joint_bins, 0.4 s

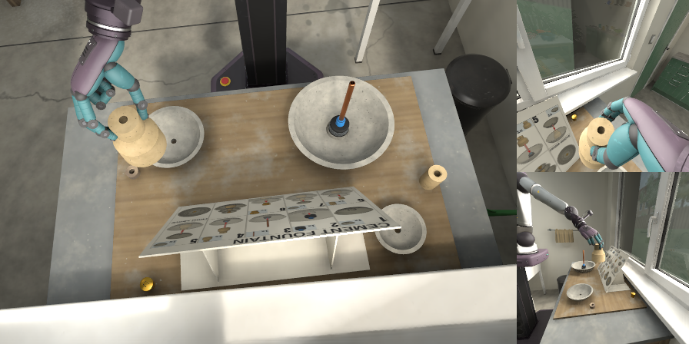R joints 34 18 12 101 -22 18 62, 589 -212 346, 38 23 -90, 52 -85 1, 42, tips 14 18 124, 24 75 125, 6 75 125, -10 43 56, -22 42 51. Torso joints 742. Base. Camera 876 31 871, -34 -5 -94, 2 100 -6

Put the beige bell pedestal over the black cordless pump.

211 115 223 149 199 132 18 73 128 128 128 128 128 128 128 128 128 128 128 128 128 128 128 128 128 128 128
